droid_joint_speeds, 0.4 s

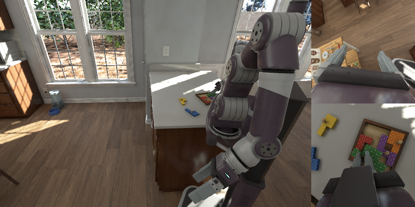R joints 88 54 20 91 -93 -33 26, 198 -620 106, 55 -17 -82, -29 -96 0, 13. L joints 112 3 25 134 82 43 -10, 102 484 308, 57 37 -73, 8 -91 -40, 94. Torso joints 929. Base. Camera 90 803 769, 37 -77 -51, -90 -44 1

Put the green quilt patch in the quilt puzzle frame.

[0.21, 0.41, -0.27, -0.37, -0.71, -0.18, 0.31, 1.00, 0.00, 0.00, 0.00, 0.00, 0.00, 0.00, 0.00, 0.00, 0.000, 0.000, 0.000, 0.000]
